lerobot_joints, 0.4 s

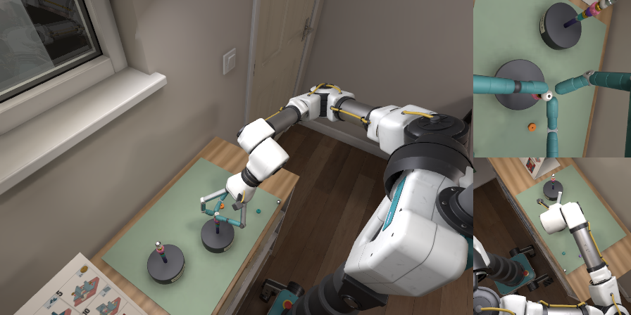R joints 63 38 -76 125 -128 72 -85, 428 63 1020, 36 42 -83, 93 -24 28, 12, tips 0 -12 167, 9 6 166, -12 7 168. Torso joints 488. Camera 155 366 1763, 35 -56 -75, -82 -57 4
{"j1.pos": 63.1, "j2.pos": 37.8, "j3.pos": -76.1, "j4.pos": 125.4, "j5.pos": -128.3, "j6.pos": 71.6, "j7.pos": -85.1, "grip.pos": 7, "thumb_x.pos": 0.0, "thumb_y.pos": -12.5, "thumb_z.pos": 167.4, "index_x.pos": 9.4, "index_y.pos": 5.8, "index_z.pos": 166.5, "middle_x.pos": -12.0, "middle_y.pos": 7.2, "middle_z.pos": 167.5, "t1.pos": 488.0}

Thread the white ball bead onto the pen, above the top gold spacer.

{"j1.pos": 62.3, "j2.pos": 37.9, "j3.pos": -76.6, "j4.pos": 124.9, "j5.pos": -129.3, "j6.pos": 70.8, "j7.pos": -85.4, "grip.pos": 7, "thumb_x.pos": 0.0, "thumb_y.pos": -13.5, "thumb_z.pos": 167.3, "index_x.pos": 9.5, "index_y.pos": 5.9, "index_z.pos": 166.4, "middle_x.pos": -13.0, "middle_y.pos": 7.2, "middle_z.pos": 167.5, "t1.pos": 488.0}
